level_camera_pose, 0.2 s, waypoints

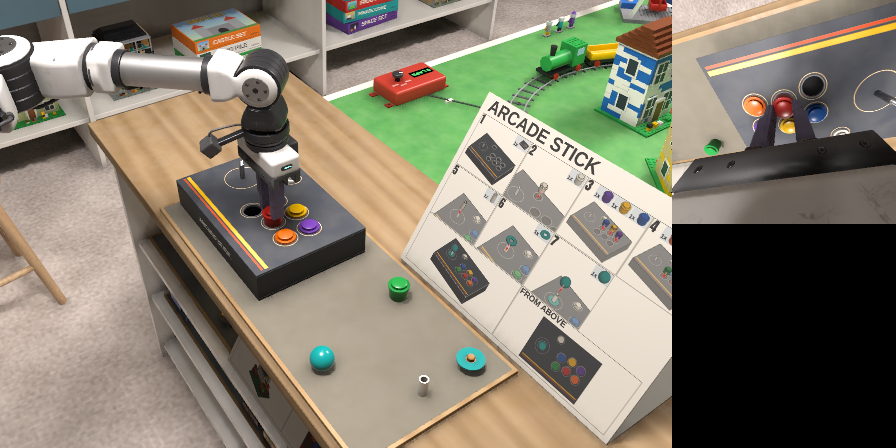R -102 676 857, 0 100 0, -56 0 83, 23. Camera 773, 0 64 77, 100 0 0
R474669464500600500444500583023

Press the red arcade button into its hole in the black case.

R474673464500600500444500583000
